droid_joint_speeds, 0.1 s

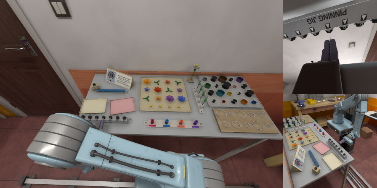R joints -83 56 -4 121 -127 91 -29, 324 410 68, 98 2 -17, -2 100 0, 2. Torso joints 496. Base. Camera 16 186 698, 63 1 -77, 2 -100 0

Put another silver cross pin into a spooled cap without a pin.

[0.02, 0.11, -0.01, -0.05, -0.03, 0.00, 0.06, 1.00, 0.000, 0.000, 0.000, 0.00]
